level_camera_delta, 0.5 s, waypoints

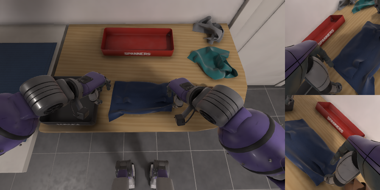R 110 478 194, -3 100 -1, -32 0 95, 16, tips 15 25 125, 15 69 126, 7 44 74, -10 40 66. L -143 470 211, 7 100 0, -42 3 -91, 27, tips 15 -18 124, 15 -77 125, 7 -43 75, -10 -40 66. Base. Head 0 66. Camera 558, 0 91 41, 100 0 0

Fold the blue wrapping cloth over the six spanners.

R462542493497516495497t500502500i500498500m499500500r500500500 L500500500500500500499t500500500i500500500m500500500r500500500 B500500500 E500499
